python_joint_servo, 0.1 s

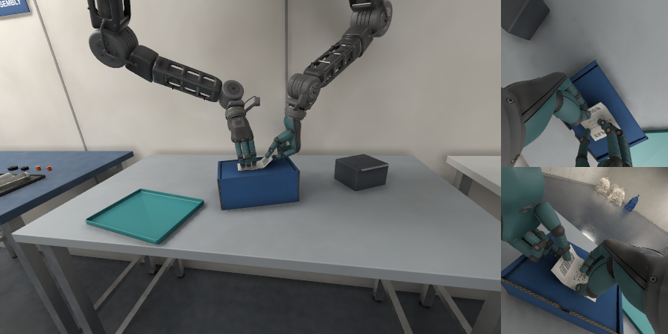R joints -35 21 -71 96 109 65 -71, 6 0 114, 3 13 -99, 99 -11 1, 25, tips 15 26 124, 21 66 125, 4 66 124, -12 68 122. L joints -33 42 -55 115 5 -47 143, 27 57 124, -10 -83 -54, -7 -54 84, 0, tips 15 -40 123, 17 -50 125, 7 -45 63, -11 -43 56. Torso joints 654. Base. Camera 672 -141 366, -91 19 -37, 23 97 -6
right.servo_j([-0.616, 0.375, -1.234, 1.675, 1.902, 1.138, -1.241])
right.gripper.move(0.025)
right.move_thumb(0.015, 0.026, 0.124)
right.move_index(0.021, 0.066, 0.125)
right.move_middle(0.004, 0.066, 0.124)
right.move_ring(-0.012, 0.068, 0.122)
left.servo_j([-0.581, 0.729, -0.952, 2.000, 0.089, -0.815, 2.504])
left.gripper.move(0.000)
left.move_thumb(0.015, -0.040, 0.123)
left.move_index(0.017, -0.050, 0.125)
left.move_middle(0.007, -0.045, 0.063)
left.move_ring(-0.011, -0.043, 0.056)
torso.move(0.654)
base.move(0.000, 0.000, 0.000)

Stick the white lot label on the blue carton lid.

right.servo_j([-0.613, 0.372, -1.231, 1.665, 1.910, 1.133, -1.240])
right.gripper.move(0.027)
right.move_index(0.021, 0.068, 0.125)
right.move_middle(0.004, 0.068, 0.126)
left.servo_j([-0.585, 0.738, -0.949, 2.013, 0.090, -0.818, 2.505])
left.move_thumb(0.016, -0.041, 0.123)
left.move_index(0.017, -0.049, 0.125)
left.move_middle(0.007, -0.044, 0.064)
left.move_ring(-0.010, -0.043, 0.056)
